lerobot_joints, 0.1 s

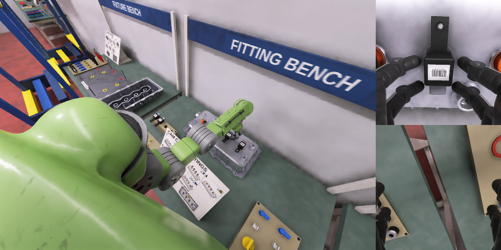R joints 78 -51 92 71 122 145 -20, 147 -494 167, 0 0 -100, 42 91 0, 126, tips 18 -74 147, 18 74 147, -18 74 147, -18 -74 147. L joints -10 24 49 17 35 -110 -52, 620 103 96, 0 0 -100, 12 99 0, 44, tips 18 30 146, 18 -29 147, -18 -26 146, -18 26 146. Torso joints 838. Base. Head 38 53. Camera 92 45 803, 47 37 -80, 61 -79 0
{"right_j1.pos": 77.6, "right_j2.pos": -51.5, "right_j3.pos": 91.9, "right_j4.pos": 71.0, "right_j5.pos": 122.5, "right_j6.pos": 144.7, "right_j7.pos": -20.0, "right_grip.pos": 100, "right_thumb_x.pos": 18.4, "right_thumb_y.pos": -73.8, "right_thumb_z.pos": 146.7, "right_index_x.pos": 18.4, "right_index_y.pos": 73.7, "right_index_z.pos": 146.7, "right_middle_x.pos": -18.4, "right_middle_y.pos": 73.7, "right_middle_z.pos": 146.7, "right_ring_x.pos": -18.4, "right_ring_y.pos": -73.7, "right_ring_z.pos": 146.7, "left_j1.pos": -9.9, "left_j2.pos": 24.5, "left_j3.pos": 49.0, "left_j4.pos": 16.7, "left_j5.pos": 35.3, "left_j6.pos": -109.7, "left_j7.pos": -51.8, "left_grip.pos": 35, "left_thumb_x.pos": 18.3, "left_thumb_y.pos": 30.3, "left_thumb_z.pos": 145.9, "left_index_x.pos": 18.4, "left_index_y.pos": -29.3, "left_index_z.pos": 146.6, "left_middle_x.pos": -18.4, "left_middle_y.pos": -26.3, "left_middle_z.pos": 145.8, "left_ring_x.pos": -18.4, "left_ring_y.pos": 26.2, "left_ring_z.pos": 145.8, "t1.pos": 838.3, "forward.pos": 0.0, "left.pos": 0.0, "turn_left.pos": 0.0, "pan.pos": 37.9, "tilt.pos": 53.0}

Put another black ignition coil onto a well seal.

{"right_j1.pos": 77.6, "right_j2.pos": -51.5, "right_j3.pos": 91.9, "right_j4.pos": 71.0, "right_j5.pos": 122.5, "right_j6.pos": 144.7, "right_j7.pos": -20.0, "right_grip.pos": 100, "right_thumb_x.pos": 18.4, "right_thumb_y.pos": -73.8, "right_thumb_z.pos": 146.7, "right_index_x.pos": 18.4, "right_index_y.pos": 73.6, "right_index_z.pos": 146.7, "right_middle_x.pos": -18.4, "right_middle_y.pos": 73.6, "right_middle_z.pos": 146.7, "right_ring_x.pos": -18.4, "right_ring_y.pos": -73.6, "right_ring_z.pos": 146.7, "left_j1.pos": -9.9, "left_j2.pos": 24.5, "left_j3.pos": 49.0, "left_j4.pos": 16.7, "left_j5.pos": 35.3, "left_j6.pos": -109.7, "left_j7.pos": -51.8, "left_grip.pos": 35, "left_thumb_x.pos": 18.3, "left_thumb_y.pos": 31.0, "left_thumb_z.pos": 145.9, "left_index_x.pos": 18.4, "left_index_y.pos": -30.6, "left_index_z.pos": 146.6, "left_middle_x.pos": -18.4, "left_middle_y.pos": -29.7, "left_middle_z.pos": 146.3, "left_ring_x.pos": -18.4, "left_ring_y.pos": 30.7, "left_ring_z.pos": 146.2, "t1.pos": 838.3, "forward.pos": -0.1, "left.pos": 0.0, "turn_left.pos": 0.0, "pan.pos": 37.8, "tilt.pos": 53.0}
